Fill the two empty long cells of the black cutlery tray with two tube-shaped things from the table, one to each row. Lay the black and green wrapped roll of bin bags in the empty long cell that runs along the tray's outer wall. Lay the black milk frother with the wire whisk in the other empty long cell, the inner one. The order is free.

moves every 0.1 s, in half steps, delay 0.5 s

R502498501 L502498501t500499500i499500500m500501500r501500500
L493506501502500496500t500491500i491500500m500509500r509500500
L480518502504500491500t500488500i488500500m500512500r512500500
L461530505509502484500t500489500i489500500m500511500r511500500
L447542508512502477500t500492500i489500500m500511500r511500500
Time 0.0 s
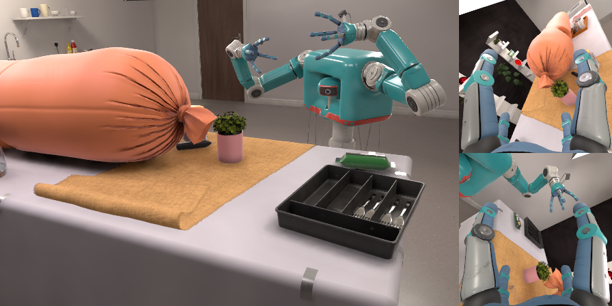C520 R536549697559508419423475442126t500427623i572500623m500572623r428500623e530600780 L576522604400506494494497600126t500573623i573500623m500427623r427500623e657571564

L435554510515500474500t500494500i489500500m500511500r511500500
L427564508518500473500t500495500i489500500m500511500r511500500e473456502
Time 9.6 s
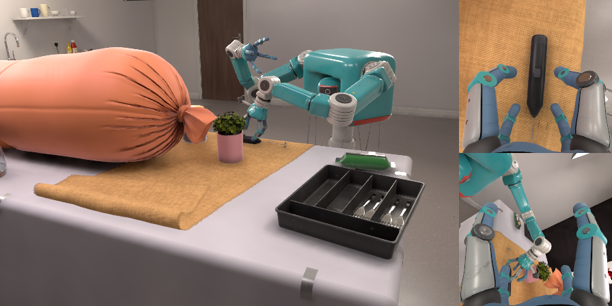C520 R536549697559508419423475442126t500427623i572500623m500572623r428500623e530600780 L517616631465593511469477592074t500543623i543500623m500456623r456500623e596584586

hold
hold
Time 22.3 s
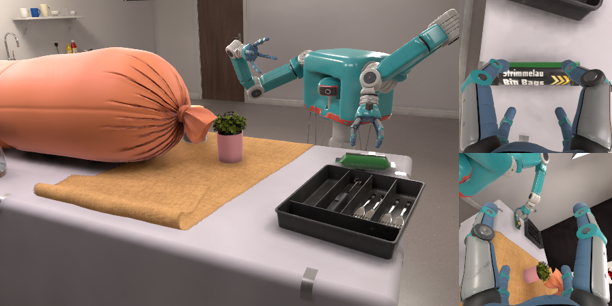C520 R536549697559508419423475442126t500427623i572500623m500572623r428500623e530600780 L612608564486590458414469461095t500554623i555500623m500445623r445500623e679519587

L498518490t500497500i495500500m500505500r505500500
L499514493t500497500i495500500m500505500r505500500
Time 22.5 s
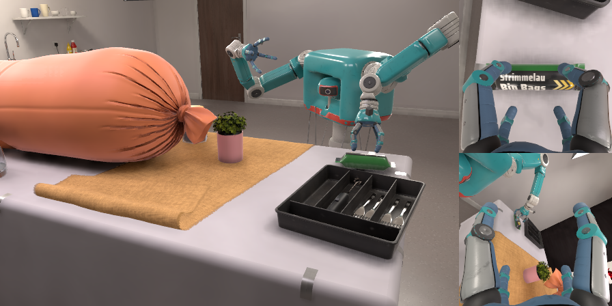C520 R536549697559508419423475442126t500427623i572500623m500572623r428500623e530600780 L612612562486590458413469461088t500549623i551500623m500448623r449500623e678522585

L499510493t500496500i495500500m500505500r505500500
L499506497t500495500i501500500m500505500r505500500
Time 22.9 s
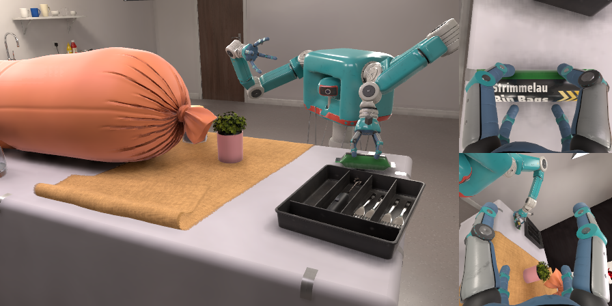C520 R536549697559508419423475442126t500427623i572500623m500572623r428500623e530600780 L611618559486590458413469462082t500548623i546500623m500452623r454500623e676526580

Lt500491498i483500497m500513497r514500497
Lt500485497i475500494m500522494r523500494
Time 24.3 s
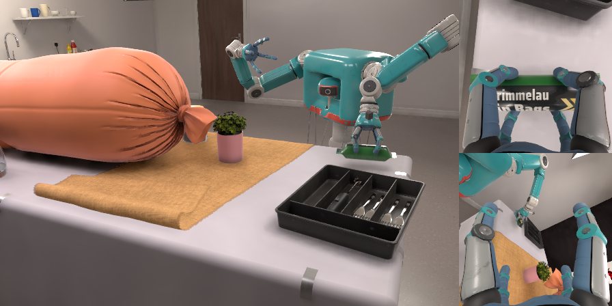C520 R536549697559508419423475442126t500427623i572500623m500572623r428500623e530600780 L611612560486590458413469462068t500542623i541500623m500460623r461500623e678522585

L489490491501492503500
L474484478503486503500
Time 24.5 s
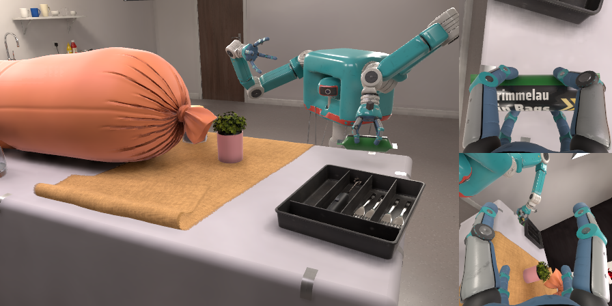C520 R536549697559508419423475442126t500427623i572500623m500572623r428500623e530600780 L612605563486590458413469462068t500542623i541500623m500460623r461500623e680517590

L462484467505480504500
L450486459504474506500
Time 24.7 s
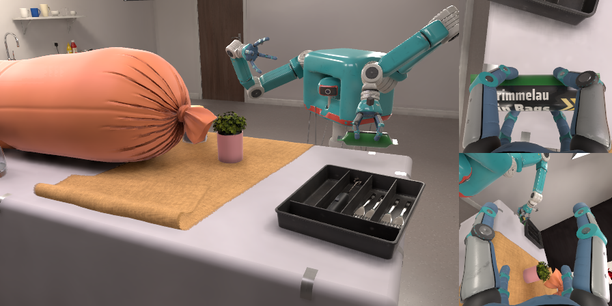C520 R536549697559508419423475442126t500427623i572500623m500572623r428500623e530600780 L612603563486590458413469462068t500542623i541500623m500460623r461500623e681516591

L439486448503468508500
L432486439504466510500
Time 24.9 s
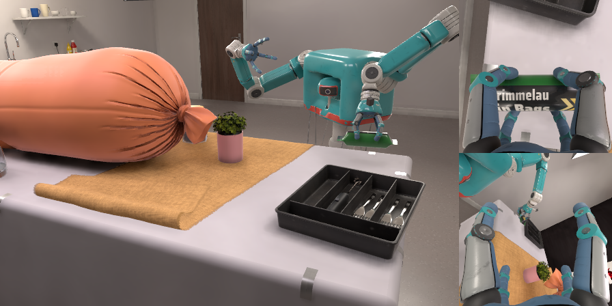C520 R536549697559508419423475442126t500427623i572500623m500572623r428500623e530600780 L612603563486590459413469462068t500542623i541500623m500460623r461500623e681516591

L431486432503464512500
L433484426503462512500
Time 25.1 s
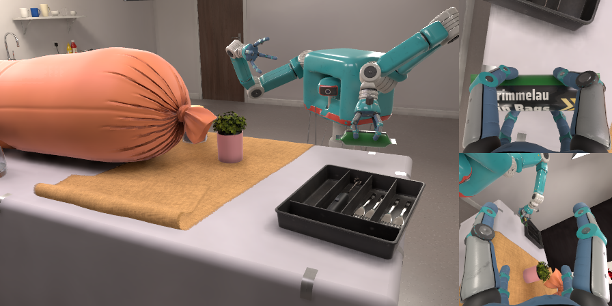C520 R536549697559508419423475442126t500427623i572500623m500572623r428500623e530600780 L610602561487590459416468457068t500542623i541500623m500460623r461500623e679518588

L437484423505464513500
L440486425506466516500i475500493m501523494
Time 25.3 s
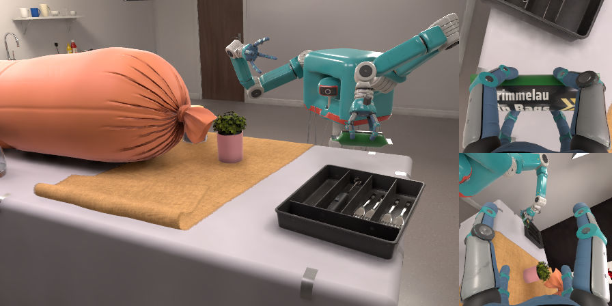C520 R536549697559508419423475442126t500427623i572500623m500572623r428500623e530600780 L604601557489591459421467448068t500542623i541500623m500460623r461500623e676524582

L449488431506466516500m501523494
L459490437509466515500m501522494
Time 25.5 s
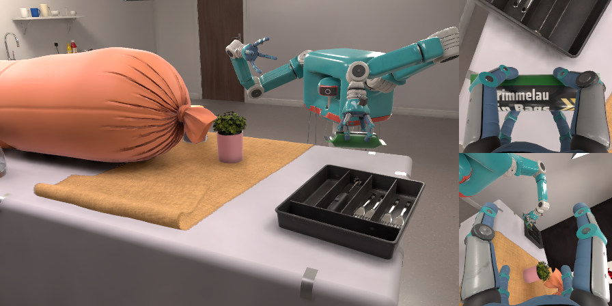C520 R536549697558508419423475442126t500427623i572500623m500572623r428500623e530600780 L597599550491591460430466438068t500542623i541500623m500460623r461500623e672535574

L467492445511468515500m501522494
L473492452513468516500m501523494
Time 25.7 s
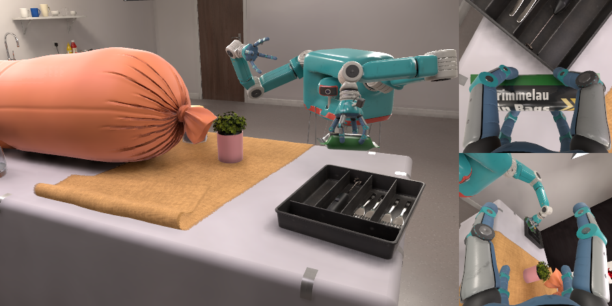C520 R536549697558508419423475442126t500427623i572500623m500572623r428500623e530600780 L589598542492592461441464428068t500542623i541500623m500460623r461500623e666550567

L477494458513468514500m502523494
L480496461514468513500m502522494
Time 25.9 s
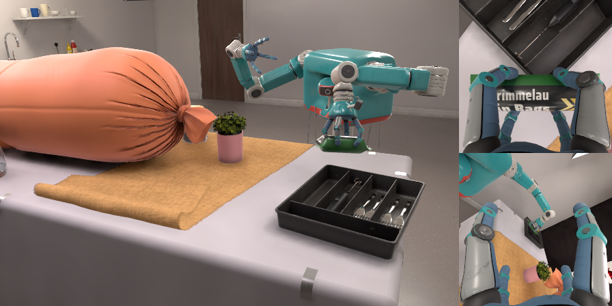C520 R536549697558508419423475442126t500427623i572500623m500572623r428500623e530600780 L582597534492592463453464419068t500542623i541500623m500460623r461500623e657559564

L482498464514468513500m502522494
L484500467514470513500m502522494
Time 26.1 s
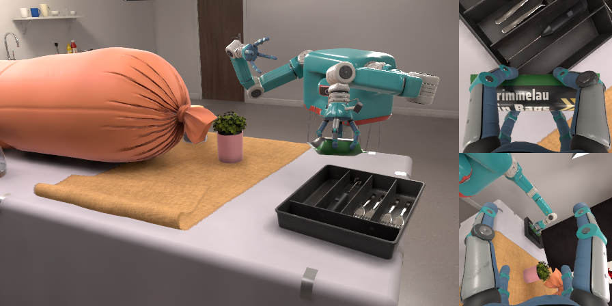C520 R536549697558508419423475442126t500427623i572500623m500572623r428500623e530600780 L578596527492594466466465413068t500542623i541500623m500460623r461500623e650563563

L486502470513474510500m502522494
L489506476512476507500m502522494
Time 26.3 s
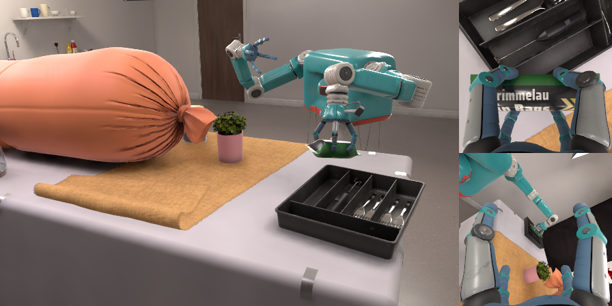C520 R536549697558508419423475442126t500427623i572500623m500572623r428500623e530600780 L574596521490595470479468408068t500542623i541500623m500460623r461500623e644565564

L490512478508482506500m502522494
L491516481505488504500m502522494
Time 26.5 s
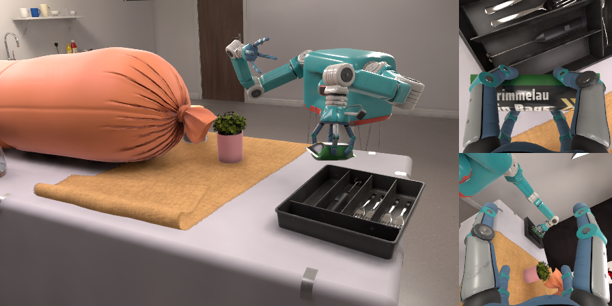C520 R536549697558508419423475442126t500427623i572500623m500572623r428500623e530600780 L572596517489596474492473404068t500542623i541500623m500460623r461500623e638566564

L496508490503494503500i475501493m502522494r523501494
Li475501493m502522494r523501494
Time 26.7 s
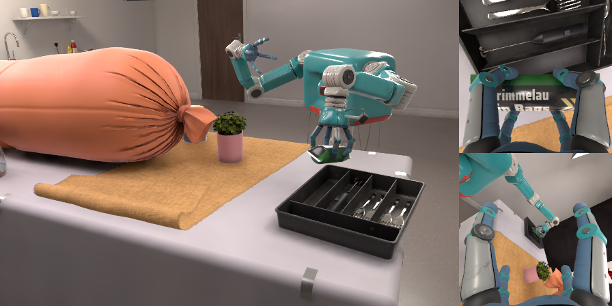C520 R536549697559508419423475442126t500427623i572500623m500572623r428500623e530600780 L570597513488597479504479402068t500542623i541500623m500460623r461500623e633566565

Li475501493m502522494r523501494
L504496502498500499500i475501493m502522494r523501494
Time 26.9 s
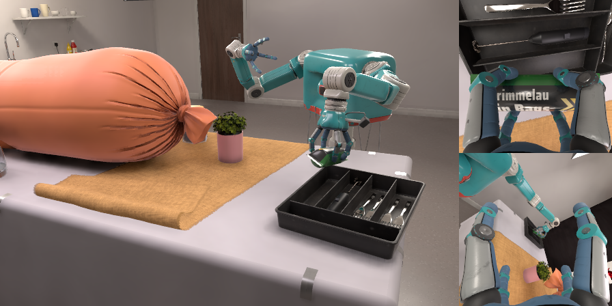C520 R536549697559508419423475442126t500427623i572500623m500572623r428500623e530600780 L568598510487598483514484402068t500542623i541500623m500460623r461500623e628565566

Lm502522495r523501494
Lm502522495r523501494
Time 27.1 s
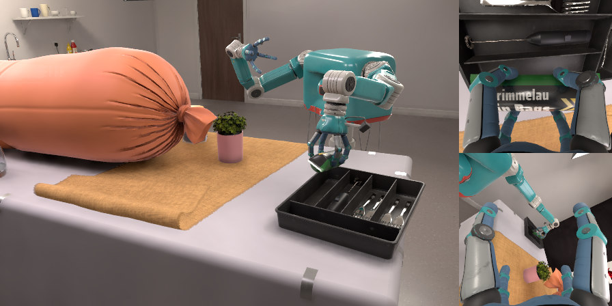C520 R536549697559508419423475442126t500427623i572500623m500572623r428500623e530600780 L567600508486598484519487403068t500542623i541500623m500460623r461500623e623565567

L502494501i475501493m502522494r523501494
Li475501493m502523494r523501494
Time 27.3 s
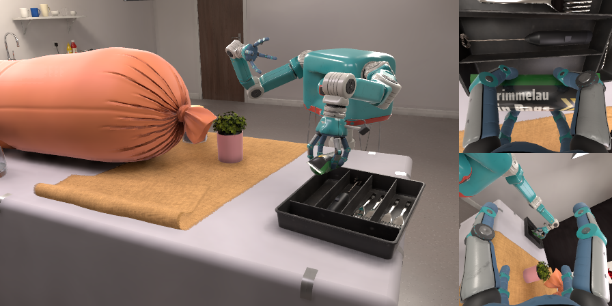C520 R536549697559508419423475442126t500427623i572500623m500572623r428500623e530600780 L566601508485598485520488403068t500542623i541500623m500460623r461500623e623565568

L498502499i475501493m502523494r523501494
L495516496i475501493m502522494r523501494
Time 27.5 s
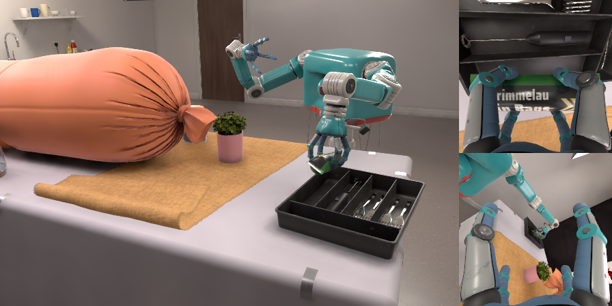C520 R536549697559508419423475442126t500427623i572500623m500572623r428500623e530600780 L567601508485598485520487403068t500542623i541500623m500460623r461500623e623565568

L492524494502498501500i475501493m502522494r523501494
L493526495i475501493m503522494r523501494
L496522498i475501493m503522494r523501494
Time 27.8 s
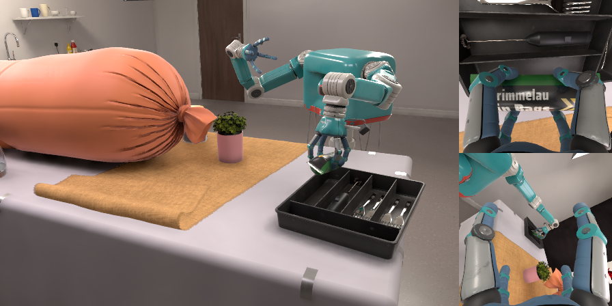C520 R536549697559508419423475442126t500427623i572500623m500572623r428500623e530600780 L567601508486598484520487403068t500542623i541500623m500460623r461500623e623565568

L498520499i475501493m503522494r523501494
L501516498i475501493m503522494r523501494
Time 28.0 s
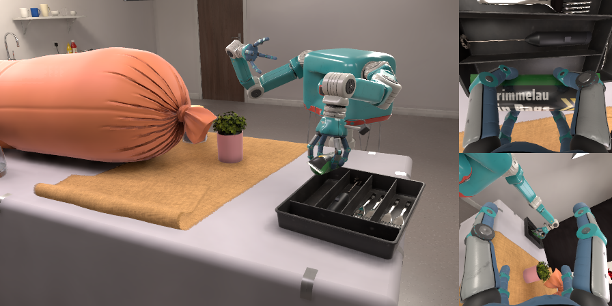C520 R536549697559508419423475442126t500427623i572500623m500572623r428500623e530600780 L567602508486598484520487403068t500542623i541500623m500460623r461500623e622565568

L502512501i475501493m503522494r523501494
L501508503i475501493m503522494r523501494
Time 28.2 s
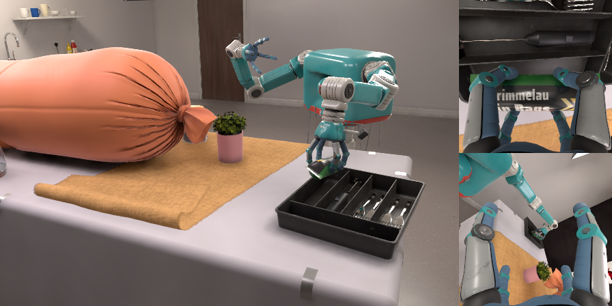C520 R536549697559508419423475442126t500427623i572500623m500572623r428500623e530600780 L565605507486598485520488403068t500542623i541500623m500460623r461500623e620566569

L502500501i475501493m503522494r523501494
Li475501493m503522494r523501494
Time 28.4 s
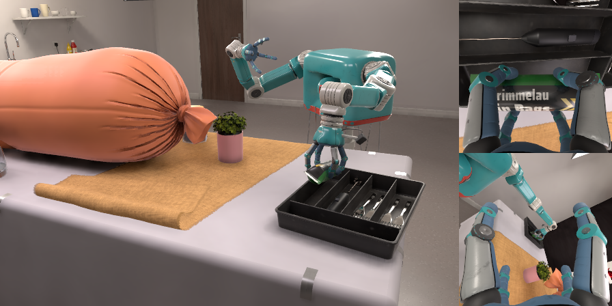C520 R536549697559508419423475442126t500427623i572500623m500572623r428500623e530600780 L565608506486598485520488403068t500542623i541500623m500460623r461500623e619567569

Li475501493m503522495r523501494
Li475501493m503522495r523501494
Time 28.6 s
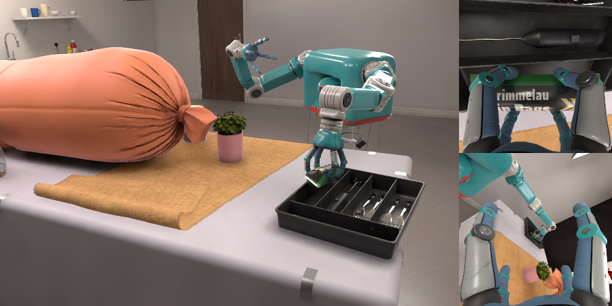C520 R536549697559508419423475442126t500427623i572500623m500572623r428500623e530600780 L564610506486598485521488403068t500542623i541500623m500460623r461500623e618568569

Li475501493m503522494r523501494
Li475501493m503523494r523501494
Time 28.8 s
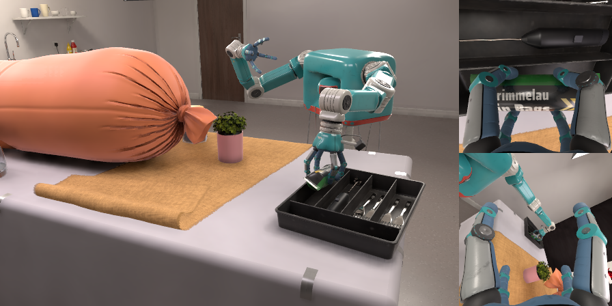C520 R536549697559508419423475442126t500427623i572500623m500572623r428500623e530600780 L564612506486598485520488403068t500542623i541500623m500460623r461500623e619569569

L503494503i475501493m503522494r523501494
Li475501493m503522494r523501494
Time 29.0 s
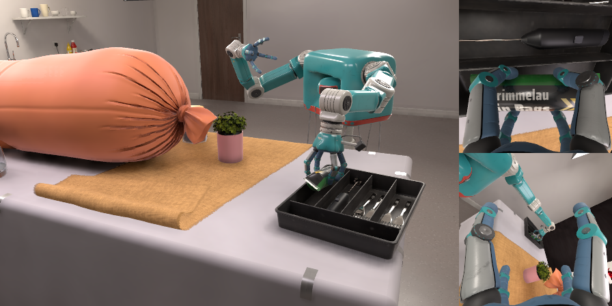C520 R536549697559508419423475442126t500427623i572500623m500572623r428500623e530600780 L564612506486598485521488403068t500542623i541500623m500460623r461500623e618569569

Li475501493m503522494r523501494
Li475501493m503522494r523501494
Li475501493m503522494r523501494
Lt500488498i481501496m503517497r518501496
Lt500496499i493500499m501506499r506500499
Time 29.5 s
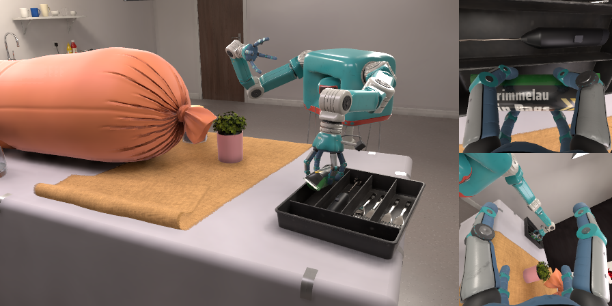C520 R536549697559508419423475442126t500427623i572500623m500572623r428500623e530600780 L564612506486598485520488403068t500542623i541500623m500460623r461500623e619569569

L503496503t500501500i501500500m500499500r499500500
Lt500502500i502500500m500498500r498500500
L503494503t500503500i503500500m500497500r497500500
L502492505t500504500i503500500m500496500r496500500
L504490506t500511500i511500500m500485500r487500500
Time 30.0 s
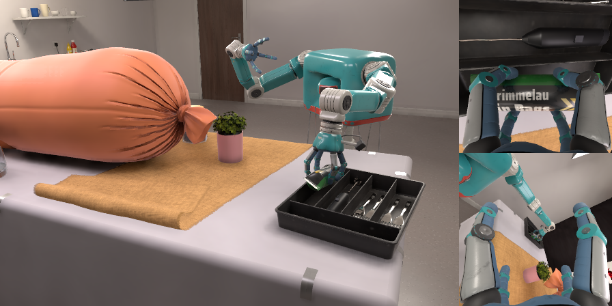C520 R536549697559508419423475442126t500427623i572500623m500572623r428500623e530600780 L565612506486598485520488403069t500542623i541500623m500460623r461500623e619569569

L508480508499500502500t500513500i515500500m500483500r483500500
L512466514i512500500m500487500
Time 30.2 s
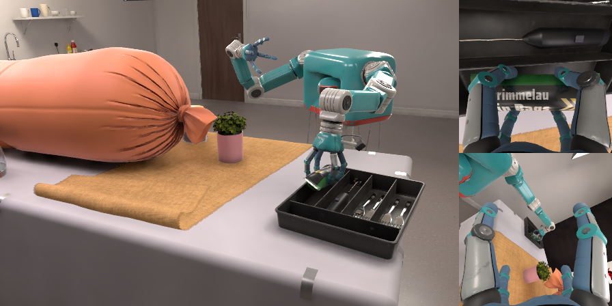C520 R536549697559508419423475442126t500427623i572500623m500572623r428500623e530600780 L565612507486598485521488403071t500544623i543500623m500459623r460500623e620569569

L517452522495500502500t500505500
L519442532491500505500
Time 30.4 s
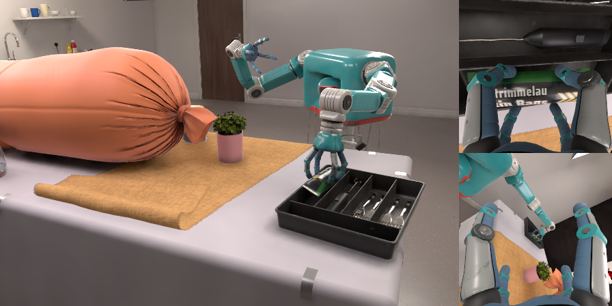C520 R536549697559508419423475442126t500427623i572500623m500572623r428500623e530600780 L565611507486598485520488403074t500545623i544500623m500458623r458500623e620569569

L526434541485498509500
L531428550479496513500
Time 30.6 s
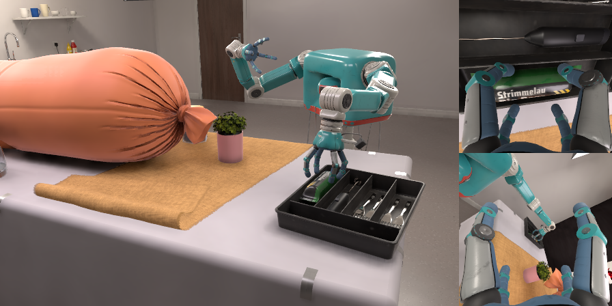C520 R536549697559508419423475442126t500427623i572500623m500572623r428500623e530600780 L565610508485598485520488403088t500552623i550500623m500450623r452500623e621569568

L533430555479498513500
L533434555480500511500
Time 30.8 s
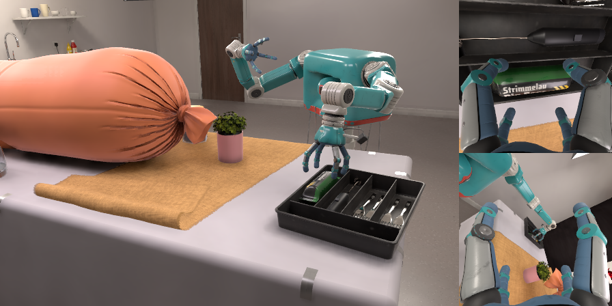C520 R536549697559508419423475442126t500427623i572500623m500572623r428500623e530600780 L566606509485598484521487403102t500558623i558500623m500442623r443500623e625569567

L529442549487502505500
L526452541496504500500
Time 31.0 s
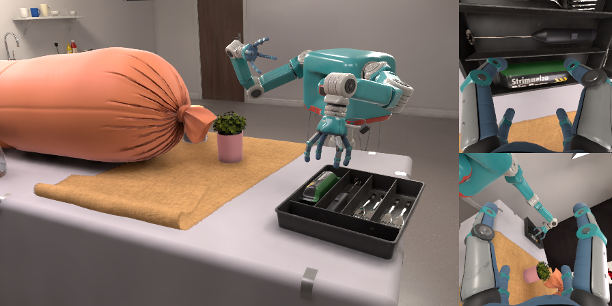C520 R536549697559508419423475442126t500427623i572500623m500572623r428500623e530600780 L568600513482596480521484404104t500559623i559500623m500441623r441500623e632568565

L521462533503502497500
L518472525507500494500
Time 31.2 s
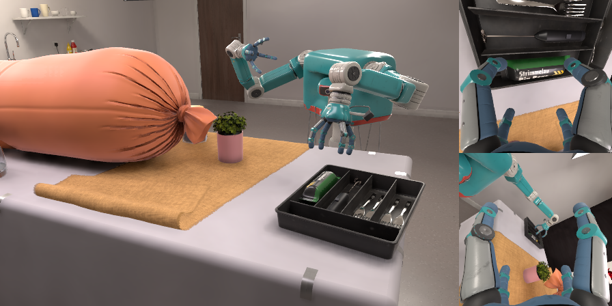C520 R536549697559508419423475442126t500427623i572500623m500572623r428500623e530600780 L572592518478593471524476406104t500559623i559500623m500441623r441500623e643566564

L512484514
L505494504
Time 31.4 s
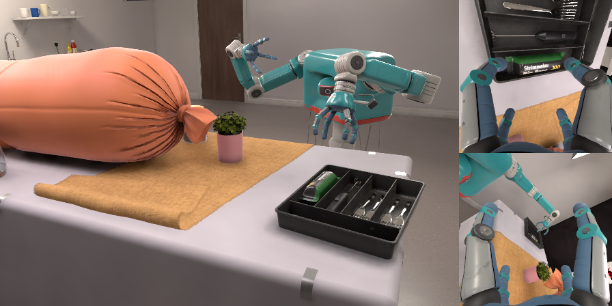C520 R536549697559508419423475442126t500427623i572500623m500572623r428500623e530600780 L575585524475590464525470408104t500559623i559500623m500441623r441500623e652562564

L502498501
hold
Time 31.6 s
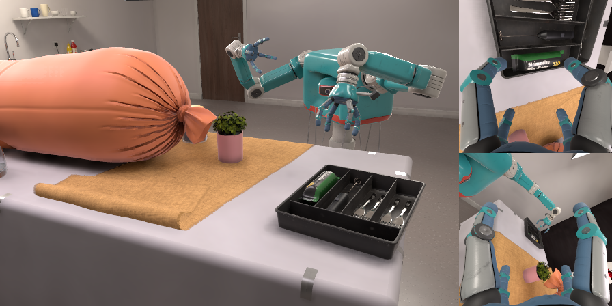C520 R536549697559507419423475442126t500427623i572500623m500572623r428500623e530600780 L578581528475590464524470408104t500559623i559500623m500441623r441500623e657558564

hold
hold
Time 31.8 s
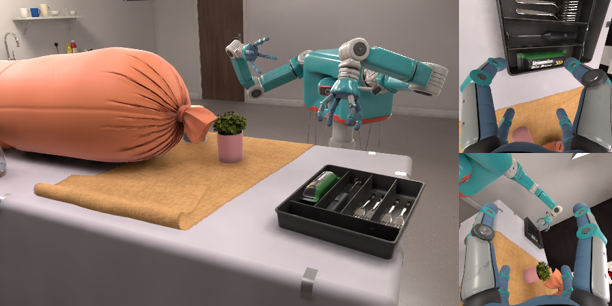C520 R536549697559507419423475442126t500427623i572500623m500572623r428500623e530600780 L579578530477591466523471407104t500559623i559500623m500441623r441500623e658556565

hold
hold
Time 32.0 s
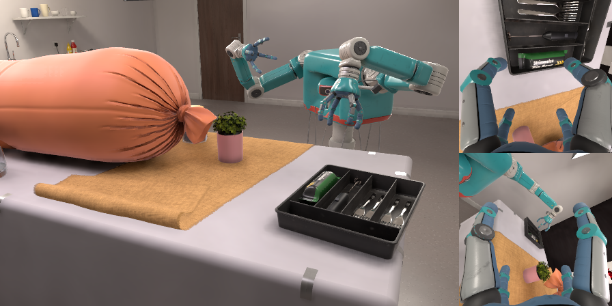C520 R536549697559508419423475442126t500427623i572500623m500572623r428500623e530600780 L580578531477591466523472407104t500559623i559500623m500441623r441500623e658556565

hold
L502498501
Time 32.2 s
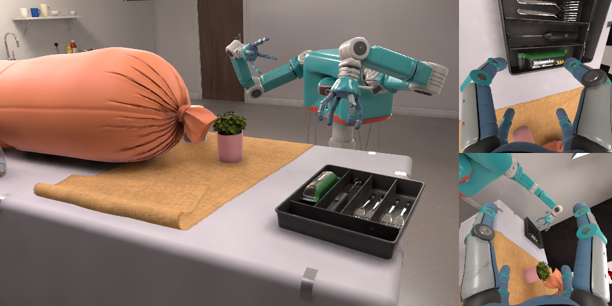C520 R536549697559508419423475442126t500427623i572500623m500572623r428500623e530600780 L580578531477591466523472407104t500559623i559500623m500441623r441500623e658556565

hold
hold
